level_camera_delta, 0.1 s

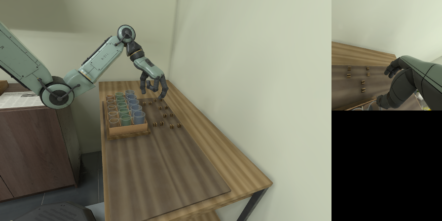R -30 316 695, 1 100 0, 94 -1 -34, 69, tips 19 12 149, 31 100 150, 9 100 150, -13 48 80. Base. Camera 1331, 5 50 86, 99 -10 0

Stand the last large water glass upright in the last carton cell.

done
